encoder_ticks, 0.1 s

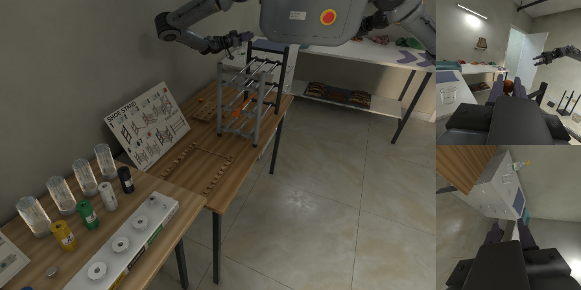R joints 2 55 -2 121 -48 -13 -28, 520 -253 468, 67 55 -50, 37 34 87, 40. L joints -9 65 -29 108 13 40 53, 454 241 447, 56 -81 17, -82 -57 0, 23. Torso joints 624. Base. Camera -1055 100 862, 77 16 -62, 21 -98 0
2075,2673,2027,3420,1503,1905,1727,40,1946,2790,1714,3274,2192,2506,2647,23,624,0,0,2048

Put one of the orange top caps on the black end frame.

2075,2673,2027,3420,1503,1905,1727,40,1946,2782,1707,3266,2193,2514,2633,0,624,0,0,2048
